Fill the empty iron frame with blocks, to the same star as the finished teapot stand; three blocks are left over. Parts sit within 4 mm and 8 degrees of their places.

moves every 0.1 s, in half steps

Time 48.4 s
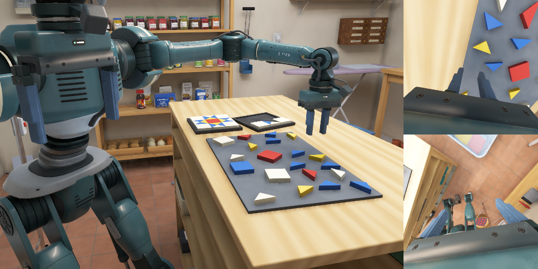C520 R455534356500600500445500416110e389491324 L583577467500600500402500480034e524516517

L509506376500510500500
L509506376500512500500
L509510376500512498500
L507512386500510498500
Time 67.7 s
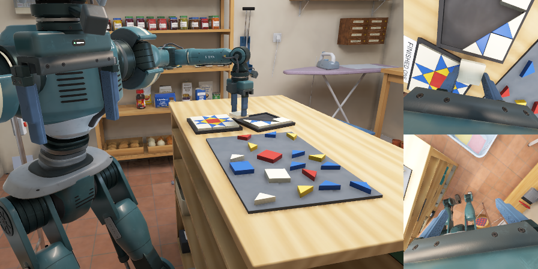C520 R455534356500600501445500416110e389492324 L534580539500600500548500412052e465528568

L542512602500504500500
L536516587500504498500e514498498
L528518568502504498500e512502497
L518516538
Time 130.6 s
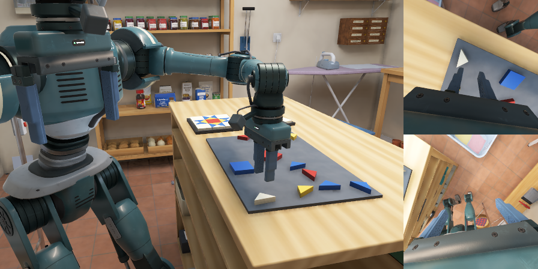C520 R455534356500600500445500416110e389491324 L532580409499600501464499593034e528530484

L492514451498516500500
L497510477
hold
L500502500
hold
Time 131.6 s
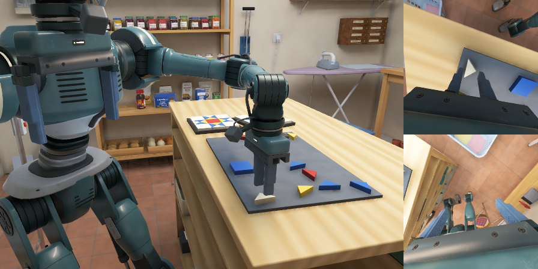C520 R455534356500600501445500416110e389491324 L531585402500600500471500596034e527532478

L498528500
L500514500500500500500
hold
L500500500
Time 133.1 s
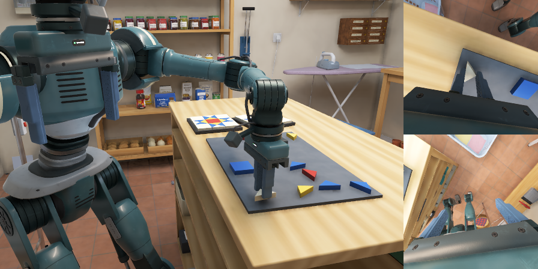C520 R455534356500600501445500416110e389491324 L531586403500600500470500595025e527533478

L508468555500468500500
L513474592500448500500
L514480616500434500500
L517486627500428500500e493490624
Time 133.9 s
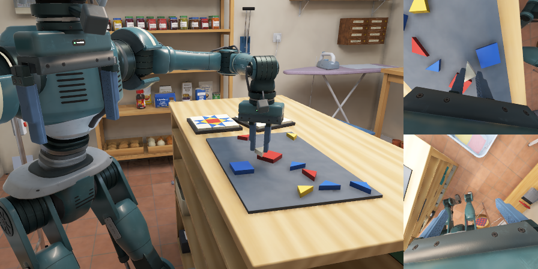C520 R455534356500600501445500416110e389492324 L537580450500600500405500531025e523529521

L517496629500426500500
L517498629502426500500
L517500629502426500500
L517500629500426500500
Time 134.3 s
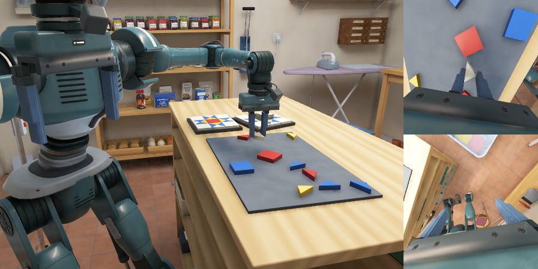C520 R455534356500600501445500416110e389492324 L541579478500600500403500478025e509525543

L517500629500426500500
L517500629500426500500
L519502629500426500500
L519502629502426500500
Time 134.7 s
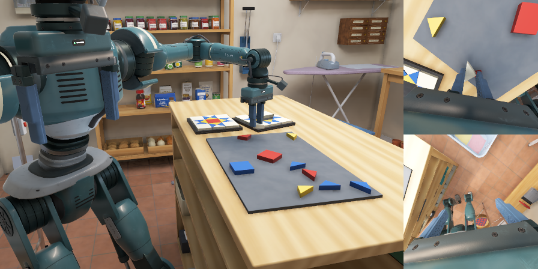C520 R455534356500600501445500416110e389492324 L545579505500600499428500430025e493520557

L517504631502426500500
L517504629500426500500e446490528
L517506629500426500500
L517506629500426500500
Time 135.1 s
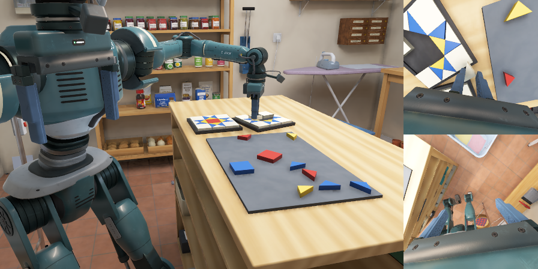C520 R455534356500600501445500416110e389491324 L548580529500600499468499405025e481518563

L517508629502426500500
L517508629502428500500
L517510625502430500500
L515512609502438498500
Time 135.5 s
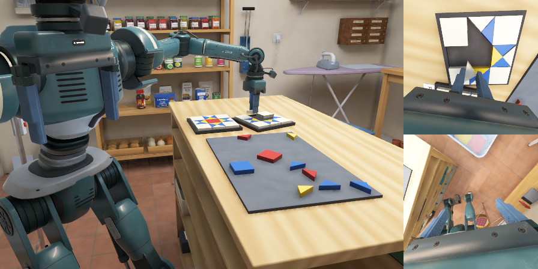C520 R455534356500600501445500416110e389491324 L551582556499600500521500402025e478516565

L512512584500450498500
L508510553500470500500
L503508525502486500500e506508499
L501506508
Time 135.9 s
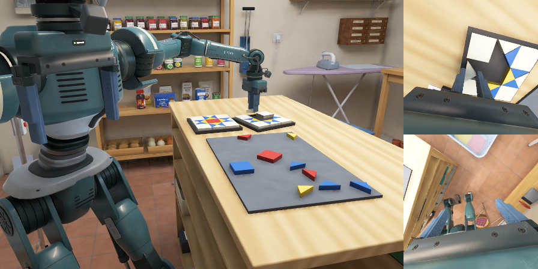C520 R455534356500600501445500416110e389492324 L553584568500600500545500411025e479516564

hold
hold
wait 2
L500504500498500500500
L500512500
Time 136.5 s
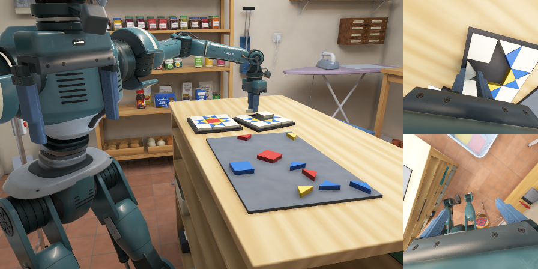C520 R455534356500600501445500416110e389492324 L553585569500600500545500411025e479517564

L500522500
L500526500
L502518500
L500510500
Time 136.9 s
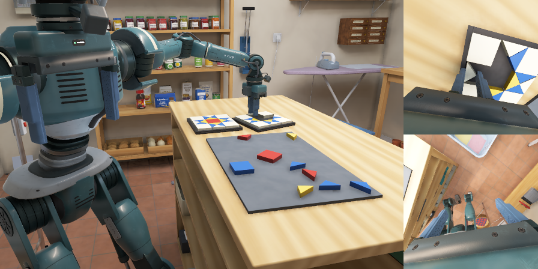C520 R455534356500600501445500416110e389492324 L553589568500600500545500411025e480517564

L498504502
L498500504
L498500504
L500500502
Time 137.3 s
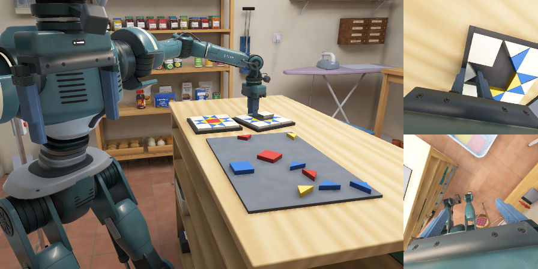C520 R455534356500600501445500416110e389492324 L553590569500600499545500411025e480517564

hold
hold
L500500500500500500510
L500500500500500500506
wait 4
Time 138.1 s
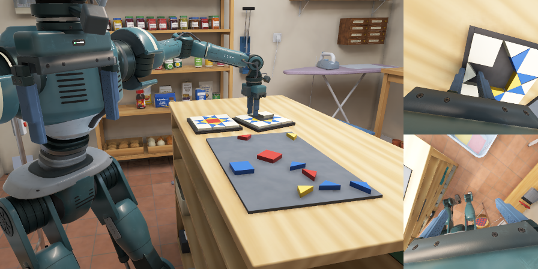C520 R455534356500600501445500416110e389492324 L553590569500600500545500411029e480517564

hold
hold
L500492500
L500476500
L501464490500500500503
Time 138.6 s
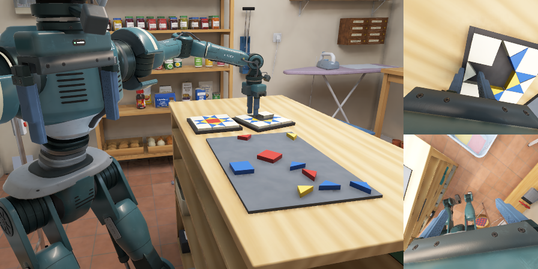C520 R455534356500600501445500416110e389492324 L553589569500600499545500411031e479517564

L502462470
L504468436
L506472400500502500500
L509478376
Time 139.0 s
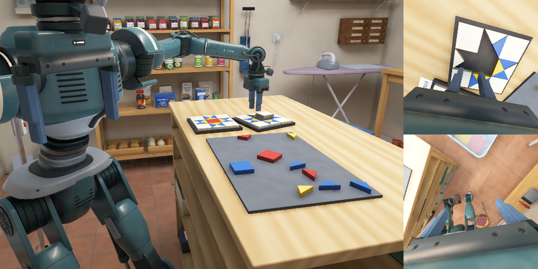C520 R455534357500600501445500416110e389492324 L554580557500600500545500411034e479516564

L510484368500502500500e534512488
L510488368500502502500e540516483
L510490368498504500500e549518478
L507496370
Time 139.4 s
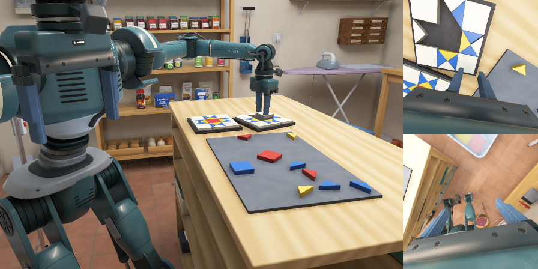C520 R455534356500600501445500416110e389492324 L555578529500600500543500410034e487519561

L508496368500502500500
L508498368500502500500
L510498368
L509500370500502500500
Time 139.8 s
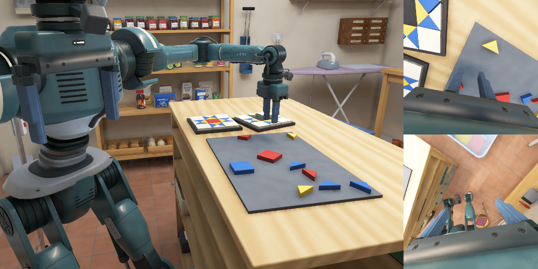C520 R455534356500600501445500416110e389492324 L557577501500600500542500409034e501523552

L510500368500504500500
L508504368e567516423
L510506368498502500500e564510415
L509508370498502500500
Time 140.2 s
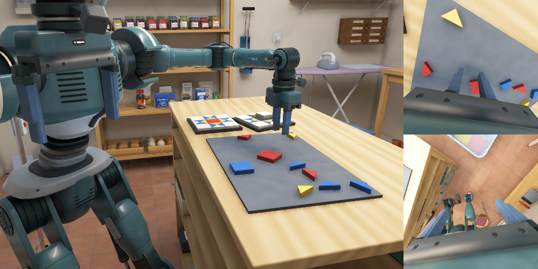C520 R455534356500600500445500416110e389491324 L559577474500600500540500408034e515526535

L507510370
L506512380500502500500
L506516402500502500500
L506518432
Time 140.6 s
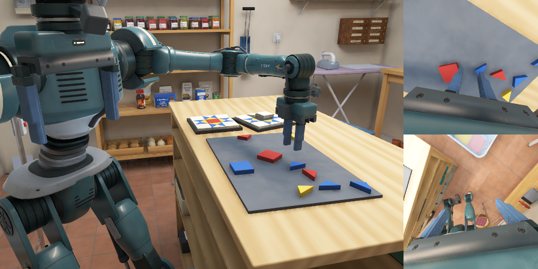C520 R455534356500600501445500416110e389491324 L560580451499600500539501408034e525529515

L504516466
L501510488
hold
L500500498
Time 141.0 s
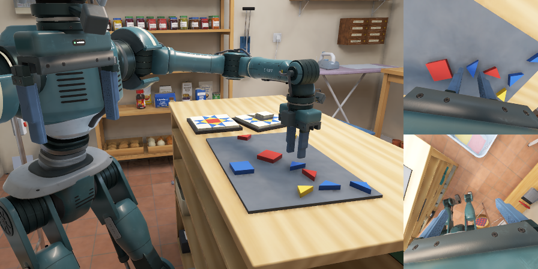C520 R455534356500600501445500416110e389491324 L561582444500600500539500408034e526530511

L500500500500502500500
L500500500
hold
hold
L500518500
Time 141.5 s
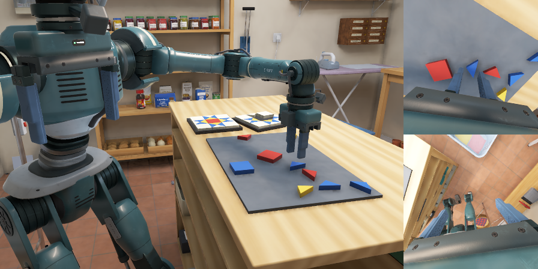C520 R455534356500600501445500416110e389491324 L561582444500600500538500408034e526530511

L500534500
L500536500
L500524500
hold
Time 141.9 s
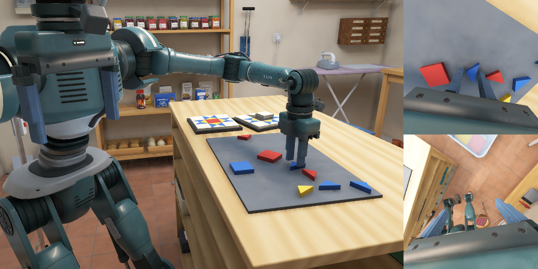C520 R455534356500600501445500416110e389491324 L561588444500600500538500408034e526533511

hold
L500500500
L500500500498500502484
hold
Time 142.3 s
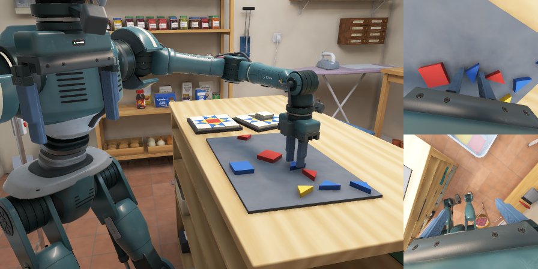C520 R455534356500600501445500416110e389491324 L561589444499600500538500408032e526533511

L500500500500500500500
hold
hold
hold
L500502500500500500504
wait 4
L500490500
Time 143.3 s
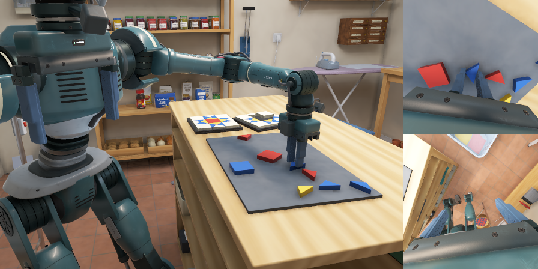C520 R455534356500600501445500416110e389491324 L561589444499600500538500408025e526533511

L500478504
L497466524500508500500
L496464550500518500500
L494470586500530500500
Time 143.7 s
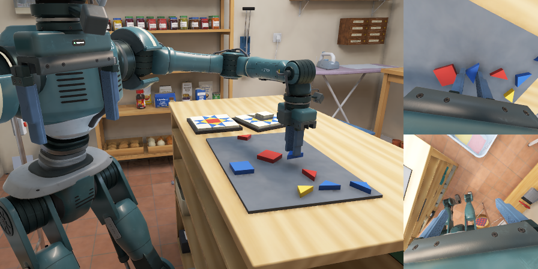C520 R455534356500600501445500416110e389491324 L560583449499600500532500405025e525531516

L491478610500540500500
L491484624500544500500
L491490624500544500500
L489494624502544502500
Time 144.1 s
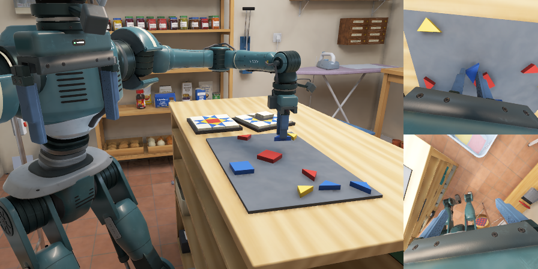C520 R455534356500600501445500416110e389491324 L558579477500600499499499400025e515527536

L489496624502546500500
L489496624500546500500
L491498624500544500500
L491500624500544500500
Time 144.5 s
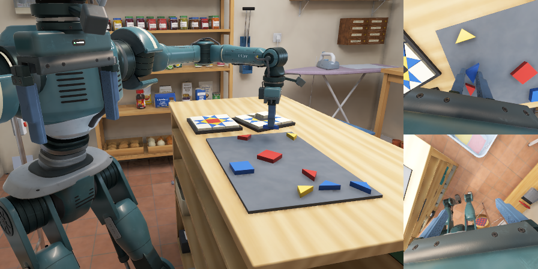C520 R455534356500600501445500416110e389491324 L556579500500600499470499404025e501523551

L491502624502544500500
L491502626502544500500
L489504626502546500500e439484537
L491506626500546500500e444490530
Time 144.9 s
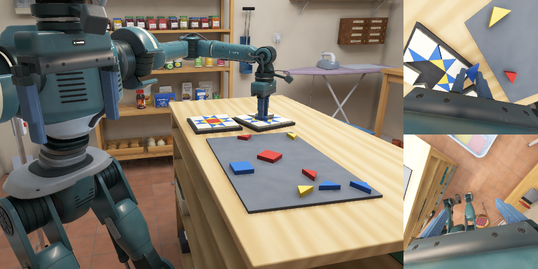C520 R455534356500600501445500416110e389491324 L554579526500600500442500419025e488518560

L492506622500546500500
L491510624502544500500
L490512622502544500500
L492512604500538500500
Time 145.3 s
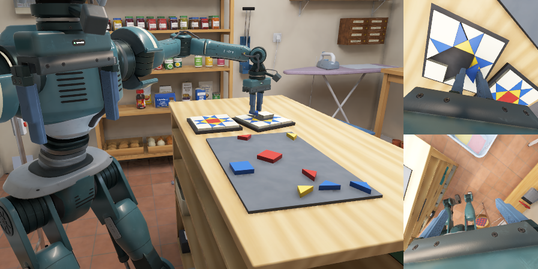C520 R455534356500600501445500416110e389491324 L553581552500600500419500441025e479516564

L492514582500530500500
L496512550502518500500
L499510524502510500500
hold
